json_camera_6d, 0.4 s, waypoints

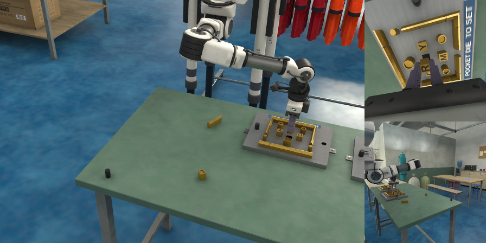R 389 18 1478, -2 82 57, 38 -52 76, 19. Base. Camera 927, 1 -82 -57
{"arm": {"position": [0.389, 0.018, 1.478], "rotation": [-0.924, -0.234, 0.303, 0.382, -0.522, 0.762], "gripper": 0.019}, "base": [0.000, 0.000, 0.000]}

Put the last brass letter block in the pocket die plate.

{"arm": {"position": [0.390, 0.032, 1.491], "rotation": [-0.924, -0.234, 0.304, 0.383, -0.526, 0.760], "gripper": 0.001}, "base": [0.000, 0.000, 0.000]}
